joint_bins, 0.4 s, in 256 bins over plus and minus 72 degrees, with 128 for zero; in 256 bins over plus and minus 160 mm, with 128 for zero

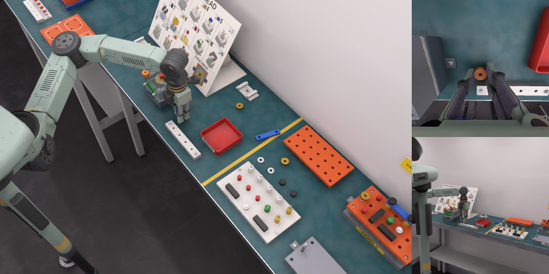R joints -30 97 82 106 80 96 -60, 663 -194 34, 0 0 -100, -30 -95 0, 24. Torso joints 568. Base. Camera 44 -779 1144, 44 34 -83, 58 -81 -3

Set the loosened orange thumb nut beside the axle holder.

127 127 130 129 130 126 128 46 128 128 128 128
